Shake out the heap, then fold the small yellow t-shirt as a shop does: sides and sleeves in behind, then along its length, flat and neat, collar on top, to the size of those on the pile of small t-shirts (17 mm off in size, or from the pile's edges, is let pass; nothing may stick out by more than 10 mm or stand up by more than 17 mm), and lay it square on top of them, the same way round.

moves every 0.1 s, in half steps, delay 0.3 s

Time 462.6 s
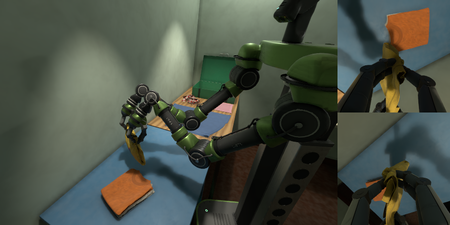C527 R444624437491599494579510561005t500488644i512509646m488510646e536617455 L461624409491599494415489448000t500512644i512497646m488493646e542619383

B509501547
B507501535
B504501522
Lt500476487 B502500509
hold
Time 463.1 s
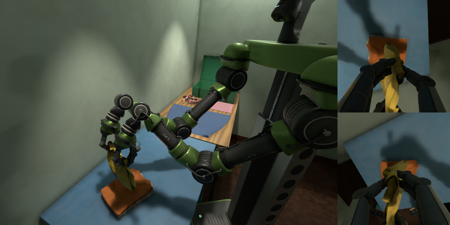C527 R435624395493599493563510577004t500488644i512509646m488510646e520617434 L458624372492599493429489430000t500512644i512497645m488493646e543619365

hold
hold
hold
hold
hold
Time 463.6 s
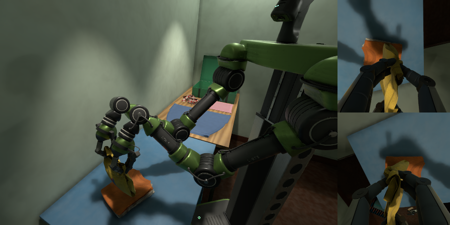C527 R434624388493599492560511579004t500488644i512509646m488510646e518617430 L458624366493599492432489427000t500512644i512497645m488493646e543619362

hold
hold
hold
hold
hold
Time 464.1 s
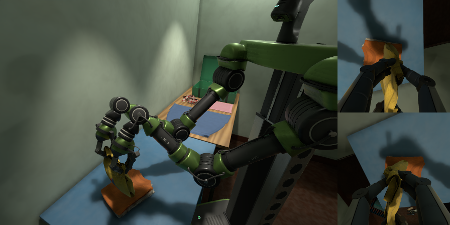C527 R434624388493599492560511579004t500488644i512509646m488510646e518617430 L458624366493599492432489427000t500512644i512497645m488493646e543619362

hold
hold
hold
hold
hold
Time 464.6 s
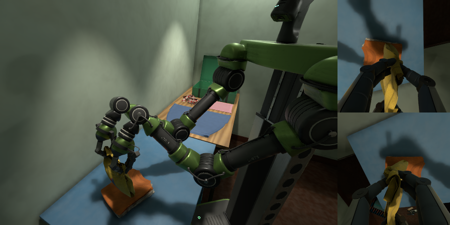C527 R434624388493599492560511579004t500488644i512509646m488510646e518617430 L458624366493599492432489427000t500512644i512497645m488493646e543619362

hold
hold
R488500484 L486500483
R471500467 L471502467
R459502458499502502500 L460504456
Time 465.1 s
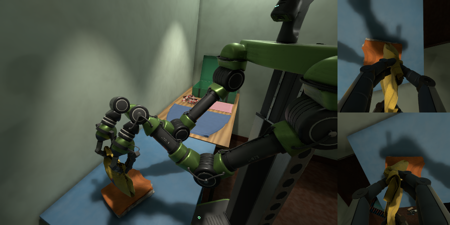C527 R434624388493599492560511579004t500488644i512509646m488510646e518617430 L458624366493599492432489427000t500512644i512497645m488493646e543619362

R458504457 L458506456499500502500
R461506459 L463506460
R466506463 L467506461
R471506467497502501500 L471508467499500502500
R473508471 L474510469
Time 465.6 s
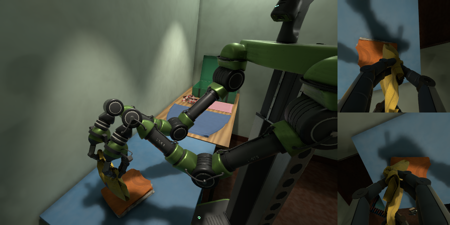C527 R428625382493599492561511579004t500488644i512509646m488510646e514613427 L452625360493599492432489427000t500512644i512497645m488493646e540616359

R476512474 L476514474
R477516477499502502500 L478516475
R481520479 L480522476
R481524479499502502500 L482524477
R485524480499502502500 L485526480
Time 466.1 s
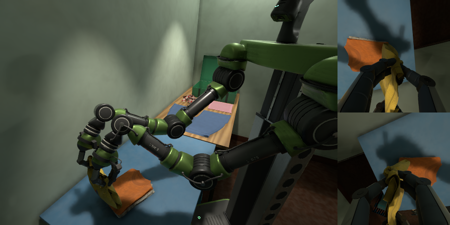C527 R420627375493599491561511578004t500488644i512509646m488510646e510607423 L444628353492599491432488428000t500512644i512497645m488493646e537614356

R486526483499504502500 L488526484
R490522489 L490524487
R494518493 L495518491
R502512501499502502500 L503512499499500502500
R509508508 L510508507497500503500
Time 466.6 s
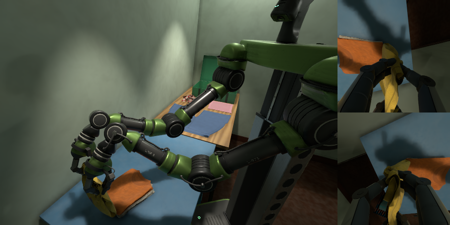C527 R416633370492599491563512577004t500488644i512509646m488510646e509604421 L440633348492599492432488428000t500512644i512497645m488493646e535613353

R519506517497502503500 L519506517
R524504524497502503500 L524504524497500503500
R527504529497502503500 L527502527497500503500
R528502530 L529502528
R528502530497502503500 L529502528497498503500
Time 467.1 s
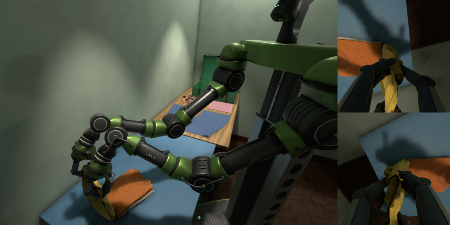C527 R416636370491599490564513576004t500488644i512509646m488510646e510606421 L440636347491599491432487428000t500512644i512497645m488493646e537615354

R527500527497502503500 L527502527497498503500
R527500527497502503500 L527502527496500505500
R530500526497502503500 L527500527496500505500
R529500528497502503500 L530500526496500505500
R529502528494502504500 L530500526
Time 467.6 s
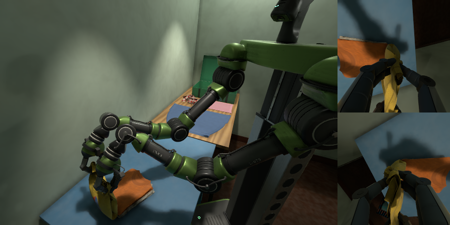C527 R422637376488599488565517574004t500488644i512509646m488510646e516614426 L446637354489599488433483428000t500512644i512497645m488493646e542619357

R529502528494502504500 L532504527496500505500m500520490
R531506529493502506500 L531506529493500506500
R531508529493502506500 L531510529493500506500
R531512529493502506500 L531512529493498506500
R529516528493502506500 L529516528493498506500
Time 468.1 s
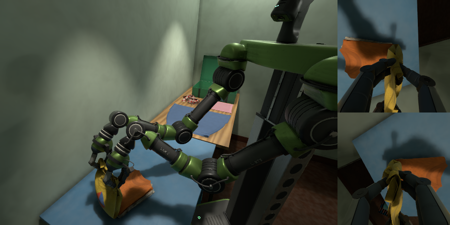C527 R428638382486598484566521572004t500488644i512509646m488510646e522621430 L451638360485598485433479429000t500512644i512497645m488493646e547623359

R529518528493500506500 L529518528492498508500
R531522529493500506500 L530520526492500508500
R531524529495500507500 L532524527493500506500
R531526529495500507500 L532528527493500506500
R530528526492500508500 L532530527493500506500
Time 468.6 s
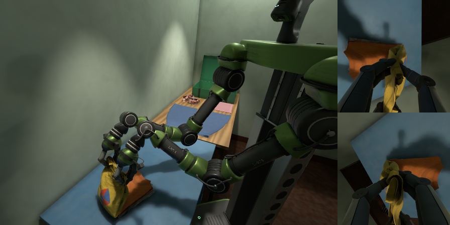C527 R434641389481596479566528570004t500488644i512509646m488510646e531629436 L458641366481596479435472430000t500512644i512497645m488493646e554627362

R528532525492500508500 L528532525493500506500
R524532524493500506500 L527532523493500506500
R522530520496500505500 L524530519495500507500
R521530518496500505500 L521530516496500505500
R520528515496500505500 L518528514496498505500
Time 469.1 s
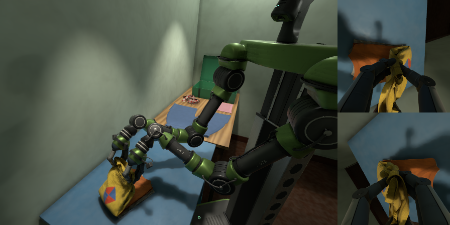C527 R440647395476594474564535568004t500488644i512509646m488510646e542635441 L464647372476594474436465432000t500512644i512497645m488493645e562631364

R518526514496500505500 L518526514496500505500
R516526514496500505500 L517526512496500505500
R515526511496500505500 L515526511496500505500
R511526509 L511526509
R509522508497500503500 L510524507497500503500
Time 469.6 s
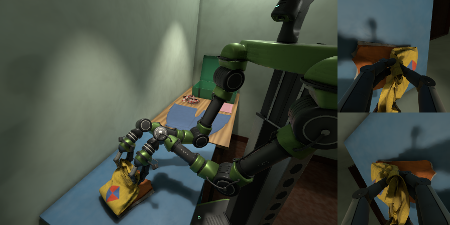C527 R444654399473592471562540567004t500488644i512509646m488509646e550639444 L468654376473592471437460433000t500512644i512497645m488493645e567633364

R507516505 L507516503
R504506502497500501500
hold
hold
hold
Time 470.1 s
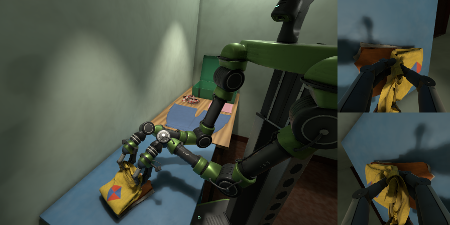C527 R446659401470590469562543566004t500488644i512509646m488509646e555640446 L470659378471590468438457435000t500512644i512497645m488493645e570635364

R503498499
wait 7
R504504502499500502500 L506506501498498504500
R507510503498500504500 L510512502
R508516506 L512516503497498503500
R508516506497500503500 L509516504498500504500
R508516506497500503500 L509516504498500504500
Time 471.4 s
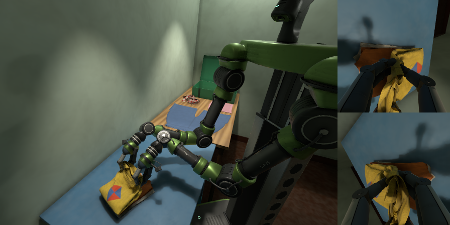C527 R446660401470590468561544566004t500488644i512509646m488509646e556640446 L470660379470590468438456435000t500512644i512497645m488493645e570635364

R507516505497500503500 L509516504497500503500
R507516505498500504500 L509514504497498503500
R507514505497500503500 L507514503497498503500
R507512505 L507514503498500504500
R507512505497500503500 L507514503498500504500
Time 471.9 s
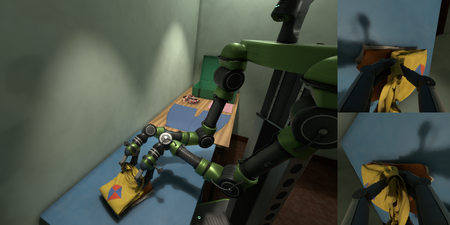C527 R448664402468588466560547565004t500488644i512509646m488509646e559641447 L472664380468589466440453435000t500512644i512497645m488493645e572636364

R507512503 L507514503497500503500
R505512502498500504500 L505512502497500503500
R504508502 L504508502
hold
hold
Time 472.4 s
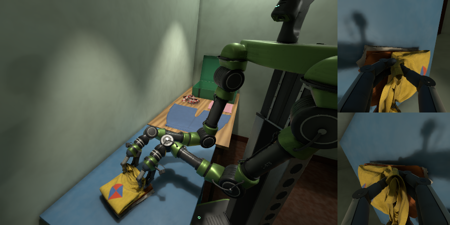C527 R449667403467587464559549564004t500488644i512509646m488509646e562642448 L473667381466587464441451436000t500512644i512497645m488493645e573636364

hold
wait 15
R502498501503500497500t500522488i500480490m500482491 L503498499503498497500t500478488i500516491m500517491
R502496501508500492500t500507496i500496496m500497497 L503496499508500492500t500493496i500500498m500502498
R502494501508500491500t500484502i500518501m500518501 L503494499511500490500t500515501i500478501m500480501
R502492501511500490500t500473502i500524501m500525501 L503494499511500490500t500526502i500471502m500476502
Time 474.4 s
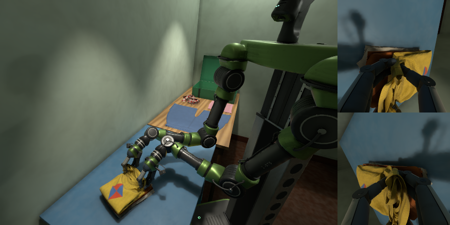C527 R449668404466587464559550563004t500488644i512509646m488509646e563642448 L473668381465586463441450437000t500512644i512497645m488493645e574636364

R503492503511500490500t500471502i500528500m500529501 L504494502511500490500t500529502i500472501m500470500
R503490503511502490500t500481500i500517500m500517500 L505494504513500490500t500522500i500480500m500482500
R505492502515502487500t500494500 L505492502515500487500t500507500
R505494502516500483500t500501500i500502500 L504492502518500484500t500499500i500495500
R504492500519500482500m500501500 L504492502519500482500
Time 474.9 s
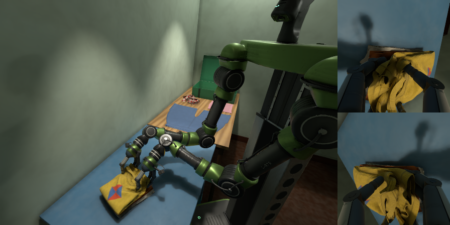C527 R449667404471591470562542567048t500465646i512530647m488531647e560641447 L473667381472591469438458434046t500534645i512472647m488470647e572636364

R504492502519500482500t500504500i500497500m500497500 L504492502519500482500t500496500i500504500m500504500
R504490502521500483500t500508499i500493499m500492499 L504492502519500482500t500492499i500509499m500509499
R505492502521500483500t500509499i500491499m500491499 L504492502518500484500t500490499i500510499m500510499
R505492502517500486500 L505492502517500486500t500493499
R506494501515500487500i500495500m500495500 L505492502515500487500t500496500i500505500m500505500
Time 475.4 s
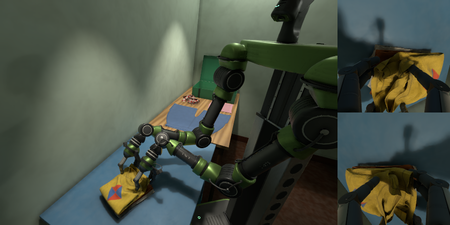C527 R450666405483597481566526570060t500461646i512538647m488539647e553640445 L474666382483597481434475429060t500539645i512463646m488462647e569634363

R504492502512500488500 L505492502514500489500
R504492502511500490500 L504494502511500490500
R504492502511500490500 L504494500511500490500
R504494502511500490500 L504494500511500490500
R504494500511500490500t500500501 L502494501511498490500t500501501
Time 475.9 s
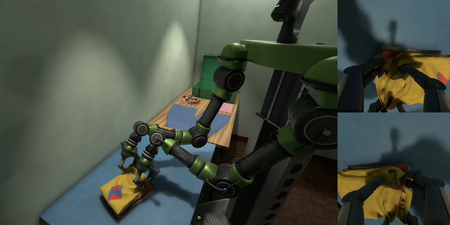C527 R451665406493599493568510572043t500470645i512529646m488529646e547637442 L475665383493599492432490427041t500530644i512473646m488472646e565633363

R503494499511500490500m500500501 L502496501511498490500i500500501
L502496501508500492500
L503498499
Rt500493500i500509500m500509500 Li500501500
Rt500491500i500510501m500510500 Lt500506500i500490500m500491501
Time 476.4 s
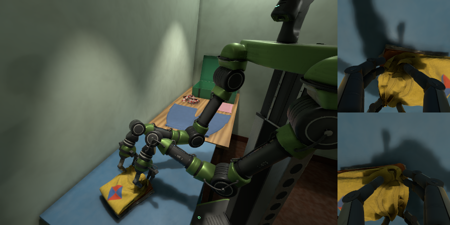C527 R452664407502600502569497573041t500470645i512528646m488528646e542635440 L476664384502600502432503426040t500531645i512474646m488473646e562632362

Lt500508500i500488500m500489501
hold
Ri500502500
hold
hold
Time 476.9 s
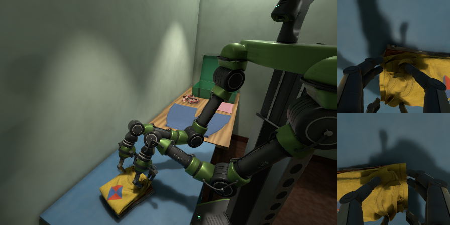C527 R452664407503600503569495573057t500462646i512536647m488536647e541635440 L476664384504600504432505427051t500535646i512467647m488467647e562631362

hold
R502498496505500498500t500502500i500498500m500499500 L500498496505500498500t500498500i500501500m500502500
R499500493510498493500t500508499i500494499m500494499 L496500494509500495500t500494499i500505499m500505499
R499500488511498490500t500504500i500497500m500497500 L495500491510500491500t500497500i500502500m500503500
R498502490511498490500t500499500i500500499m500499500 L496502494511500490500t500501500m500499500
R501502494511500490500i500502500m500502500 L498500495511500490500m500498500
R500500496510500491500t500498500 L500502496511500490500i500499500
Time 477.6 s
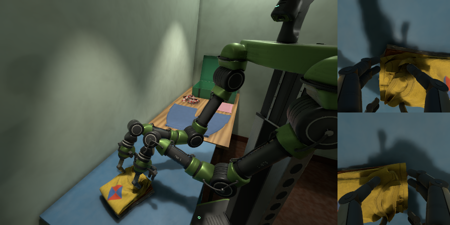C527 R451664406505600506568492573056t500463645i512536647m488536646e540634439 L475664384505600506432508427055t500536645i512464646m488464647e561631361

R502502496510500491500m500501500 L501504498510500491500
R503504499510500493500 L502506501510500493500
R504506502507500494500 L504506502507500494500t500501500
R505506502507500494500 L505506502506500496500
R507504505 L505504502503500497500
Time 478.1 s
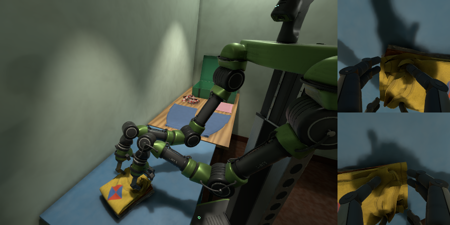C527 R451665405513598514567481572056t500463645i512536646m488536646e535631436 L475665383513598514433519428056t500536645i512464646m488464646e558630360

R507502505 L507502505t500501501
R507500505 L508500506t500501501
R508500506 L509500508
R508500508 L510500507
R508500508 L510500507
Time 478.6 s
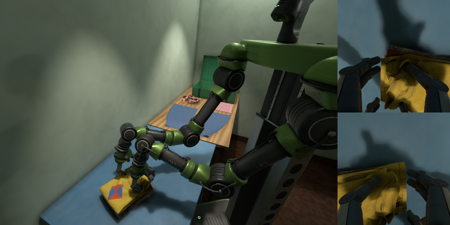C527 R452666406516597518566476571056t500463645i512536646m488536646e534630435 L475666384516597518434524429056t500537645i512464646m488464646e557630359

R508500508 L512500507
R509500508 L513500510
R509500508 L513500510t500499499
R509500508 L513500510
R509500508 L514500513
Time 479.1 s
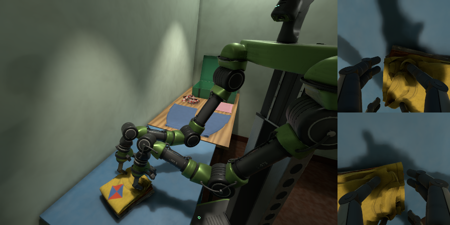C527 R453666407516597518566476571057t500463645i512536646m488536646e535631436 L477666385516597517434524429058t500538646i512464646m488464646e558630360

R510500511t500501501 L516500514t500499500
R512500512 L516500514
R512500512 L516500514t500498500
R512500512t500502500 L518498514
R511500514 L520498515
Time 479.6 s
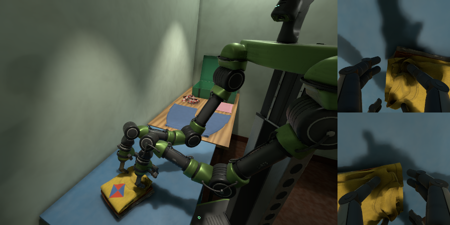C527 R454666409516597518566476571057t500462645i512536646m488536646e536632437 L480666388516597517434524429057t500538645i512464646m488464646e560631360

R511500514 L520500515
R511500514t500503499 L520500515
L513500510
hold
hold
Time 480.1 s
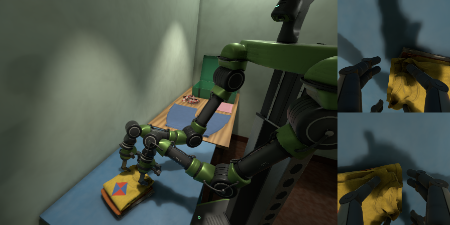C527 R457666412516597518566476571057t500462646i512536646m488536646e538633438 L483666391516597518434524429056t500537645i512464646m488464646e562632361

R503500499
Lt500499501
hold
Rt500500501
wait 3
R505492504499500502500t500499500 L503492499t500500499
R506484507497500503500 L503484499499500502500
